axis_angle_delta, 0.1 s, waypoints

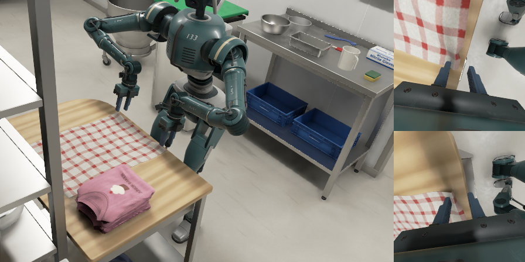R 295 -159 835, 23 -2 -97, -97 1 -23, 37. L 290 156 836, 22 0 -98, -98 0 -22, 38. Base. Camera 1255 1126 1892, -62 -52 -58, -71 69 14

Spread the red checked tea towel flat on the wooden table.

right position: 0.2 0.0 1.1; rotation: 0.15 0.99 0.00 3.6; gripper: 4.0
left position: 0.2 0.0 1.1; rotation: 0.03 1.00 -0.02 2.3
base: 0.0 0.0 0.0
